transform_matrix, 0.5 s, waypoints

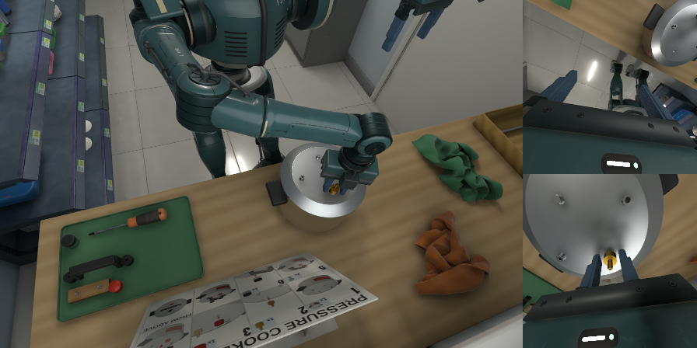R 525 1 985, 0 -1 -100, 63 78 -1, 32. L 353 267 1209, 0 0 -100, 0 -100 0, 110. Base. Camera 677 -347 1552, -41 31 -86, 51 86 7
right matrix: -0.776 0.631 -0.002 0.525 0.631 0.776 -0.008 0.001 -0.003 -0.007 -1.000 0.985; gripper: 0.032
left matrix: 1.000 0.001 -0.001 0.353 0.001 -1.000 -0.001 0.267 -0.001 0.001 -1.000 1.209; gripper: 0.110
base: 0.000 0.000 0.000

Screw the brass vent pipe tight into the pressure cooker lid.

right matrix: -0.805 0.594 -0.002 0.525 0.594 0.804 -0.007 0.001 -0.003 -0.007 -1.000 0.985; gripper: 0.000
left matrix: 1.000 0.001 -0.001 0.353 0.001 -1.000 0.000 0.267 -0.001 0.000 -1.000 1.209
